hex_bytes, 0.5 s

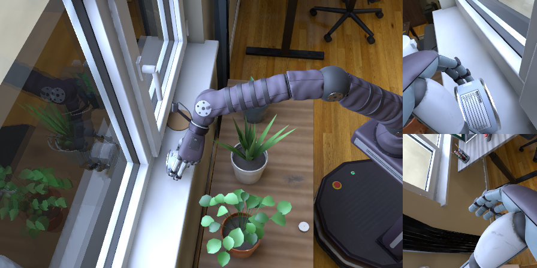R 556 937 1286, -96 28 7, 19 43 88, 114, tips 15 -24 137, 21 109 141, 4 109 141, -13 110 136, -28 111 118. L -147 1150 687, -41 91 6, 14 0 99, 75, tips 15 4 140, 24 -86 140, 6 -86 140, -9 -35 58, -23 -35 52. Camera 1437, -4 82 57, 100 5 0

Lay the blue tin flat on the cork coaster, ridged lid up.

8008037F8800800800000800800800800800800800800800800800800800800800831C356B57FCB7B7FA79F80180E7FF7FE7EC80A800800800800800800800800800
